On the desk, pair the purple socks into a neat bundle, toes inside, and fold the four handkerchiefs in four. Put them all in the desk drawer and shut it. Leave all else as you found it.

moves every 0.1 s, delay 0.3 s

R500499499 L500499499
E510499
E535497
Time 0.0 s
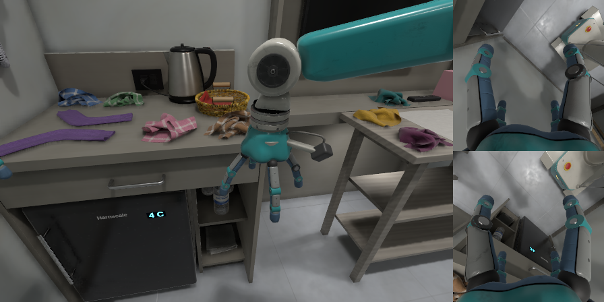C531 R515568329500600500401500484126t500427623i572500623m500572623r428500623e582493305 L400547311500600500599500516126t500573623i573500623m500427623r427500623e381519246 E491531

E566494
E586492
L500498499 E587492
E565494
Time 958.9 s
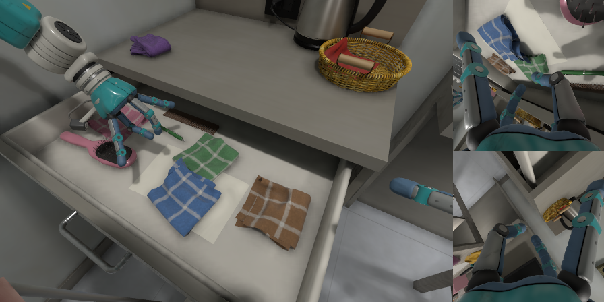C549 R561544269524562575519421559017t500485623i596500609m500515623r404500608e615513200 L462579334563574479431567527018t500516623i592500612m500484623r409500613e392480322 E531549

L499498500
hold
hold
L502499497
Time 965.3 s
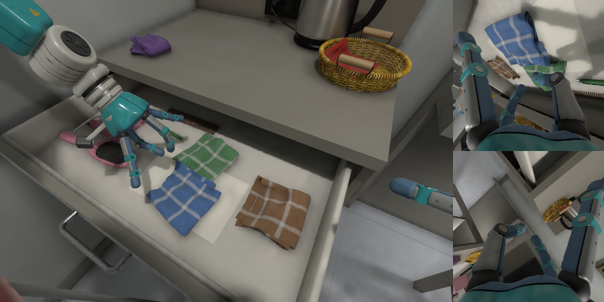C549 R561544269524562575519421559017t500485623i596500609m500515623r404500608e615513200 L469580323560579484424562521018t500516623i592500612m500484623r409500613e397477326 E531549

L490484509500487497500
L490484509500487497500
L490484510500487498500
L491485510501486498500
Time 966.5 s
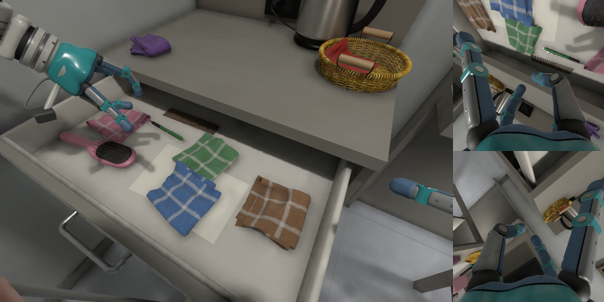C549 R561544269524562575519421559017t500485623i596500609m500515623r404500608e615513200 L455560338565572523431569477018t500516623i592500612m500484623r409500613e374468308 E531549

L499497502
hold
hold
hold
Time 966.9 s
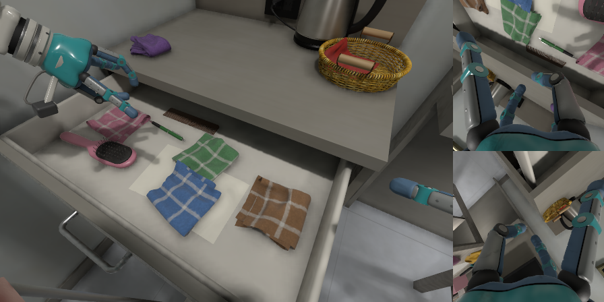C549 R561544269524562575519421559017t500485623i596500609m500515623r404500608e615513200 L453557341562571532437570467018t500516623i592500612m500484623r409500613e372468305 E531549

hold
hold
hold
L500500500
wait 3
L504501497500499500500
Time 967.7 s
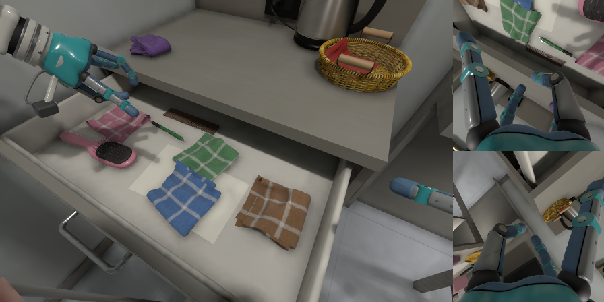C549 R561544269524562575519421559017t500485623i596500609m500515623r404500608e615513200 L453557342562571533437570467018t500516623i592500612m500484623r409500613e372468305 E531549

L508503494
L512505492499499501500
L515507492
L518509490499499502500
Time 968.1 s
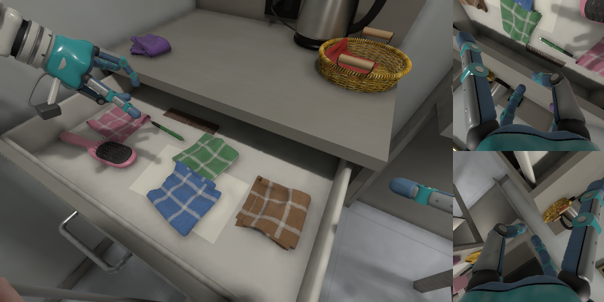C549 R561544269524561575519421559017t500485623i596500609m500515623r404500608e615513200 L454558341562571533437570467018t500516623i592500612m500484623r409500613e372469305 E531549

L519511490499498502500e512516512
L520511491499498502500
L519511491499499502500
L518512491499499502500
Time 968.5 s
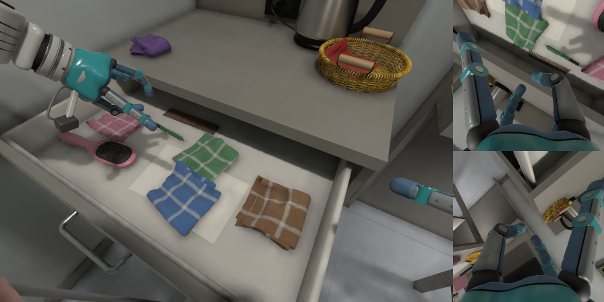C549 R561544269524562575519421559017t500485623i596500609m500515623r404500608e615513200 L460562338560573533436569465018t500516623i592500612m500484623r409500613e375474309 E531549

L518512492499499501500
L519512493499498501500
L519512493499498502500
L519512494
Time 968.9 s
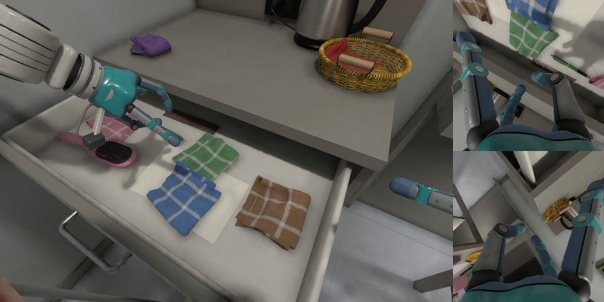C549 R561544269524562575519421559017t500485623i596500609m500515623r404500608e615513200 L470568333557575533435566462018t500516623i592500612m500484623r409500613e381482313 E531549

L519512496
L520513498
L521513499
L521513500
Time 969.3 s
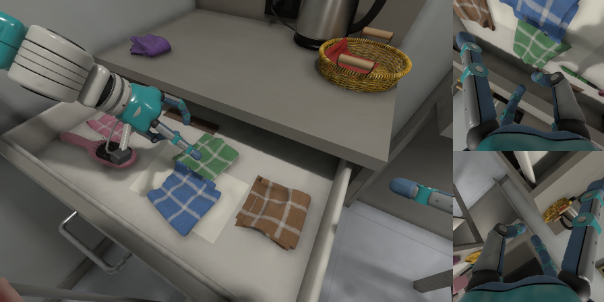C549 R561544269524562575519421559017t500485623i596500609m500515623r404500608e615513200 L478574330555577533435564460018t500516623i592500612m500484623r409500613e387492315 E531549

L520514501
L518515502
L515515502e517513502
L511516501
